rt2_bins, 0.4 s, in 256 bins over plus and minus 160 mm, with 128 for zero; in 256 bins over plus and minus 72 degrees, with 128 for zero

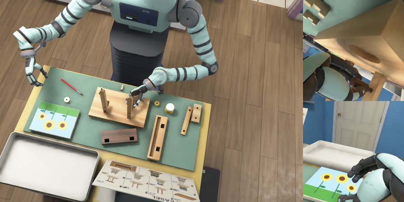R 514 -351 182, 19 59 -79, 98 -15 13, 33, tips 13 16 104, 20 62 105, 6 62 105. L 495 68 84, 100 -8 -3, 8 91 40, 9, tips 13 -30 103, 20 -52 105, 5 -50 105. Base. Camera 999 161 1312, -41 -1 -91, -21 97 9

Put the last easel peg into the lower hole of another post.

0 128 128 128 128 128 128 148 128 128 128 128 128 128 128 128 128 141 128 128 128 128 128 255 128 128 128 128 128 128 128 128 128 128 128 128
